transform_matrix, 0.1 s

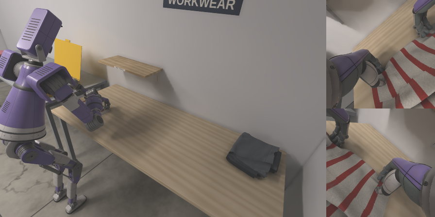R 452 -72 817, 2 0 -100, 100 9 2, 21, tips 14 27 124, 21 63 125, 4 62 125, -12 63 122. L 465 120 816, 1 0 -100, -98 20 -1, 21, tips 14 -25 124, 21 -61 126, 4 -62 125, -12 -63 122. Base. Camera -371 -1121 1639, 74 42 -53, 53 -85 7
right matrix: -0.086 0.996 0.021 0.452 0.996 0.086 0.003 -0.072 0.001 0.021 -1.000 0.817; gripper: 0.021; thumb: 0.014 0.027 0.124; index: 0.021 0.063 0.125; middle: 0.004 0.062 0.125; ring: -0.012 0.063 0.122
left matrix: -0.201 -0.980 0.011 0.465 -0.980 0.201 -0.001 0.120 -0.001 -0.011 -1.000 0.816; gripper: 0.021; thumb: 0.014 -0.025 0.124; index: 0.021 -0.061 0.126; middle: 0.004 -0.062 0.125; ring: -0.012 -0.063 0.122
base: 0.000 0.000 0.000

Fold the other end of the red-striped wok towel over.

right matrix: -0.085 0.996 0.022 0.449 0.996 0.085 0.003 -0.073 0.001 0.022 -1.000 0.814; gripper: 0.012; thumb: 0.015 0.032 0.124; index: 0.021 0.058 0.125; middle: 0.004 0.057 0.125; ring: -0.012 0.058 0.122
left matrix: -0.200 -0.980 0.010 0.461 -0.980 0.200 0.000 0.121 -0.002 -0.010 -1.000 0.812; gripper: 0.013; thumb: 0.015 -0.029 0.125; index: 0.021 -0.055 0.126; middle: 0.004 -0.057 0.125; ring: -0.012 -0.058 0.122
